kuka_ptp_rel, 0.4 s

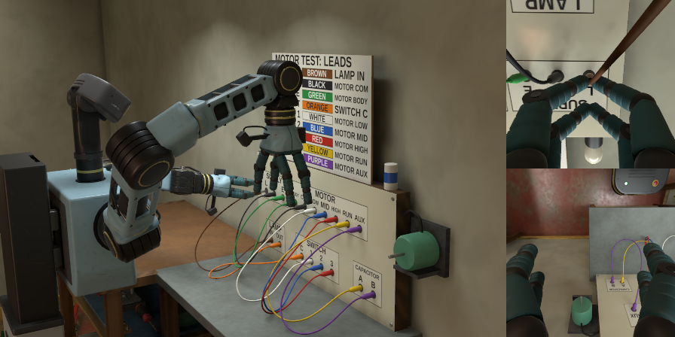R joints 18 135 4 93 -43 108 95, 320 -419 384, 0 0 -100, 0 100 0, 112, tips 19 -66 131, 19 66 131, -19 66 131, -19 -66 131. L joints 75 67 -77 132 10 -66 -9, 575 214 231, 98 0 -21, 0 100 0, 1, tips 18 8 130, 19 -9 130, -19 -6 130, -19 4 130. Torso joints 625. Base. Camera -304 -1501 691, 45 87 -20, 88 -47 -3

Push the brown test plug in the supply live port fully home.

R: PTP_REL {A1 -0.41, A2 0.05, A3 0.13, A4 -0.20, A5 0.01, A6 -0.11, A7 -0.05}
L: PTP_REL {A1 0.23, A2 -1.21, A3 0.15, A4 -2.09, A5 0.43, A6 0.79, A7 -0.64}
L: GRIP(0.0)
L: SET_thumb({thumb_x 0.0, thumb_y 8.6, thumb_z 4.2})
L: SET_index({index_x 0.0, index_y -11.7, index_z 7.3})
L: SET_middle({middle_x 0.0, middle_y -12.2, middle_z 7.3})
L: SET_ring({ring_x 0.0, ring_y 12.5, ring_z 8.1})
